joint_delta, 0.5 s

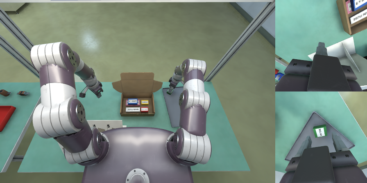R joints 12 76 -2 72 -1 35 -66, 547 -298 67, -1 -1 -100, 81 -59 0, 72. L joints 13 19 37 99 -1 27 -51, 399 269 202, -2 1 -100, -63 -77 1, 0. Torso joints 879. Base. Head 0 58. Camera 12 0 880, 53 0 -85, 0 -100 0

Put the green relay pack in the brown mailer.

R500565501438502492489490 B500500500 E500499
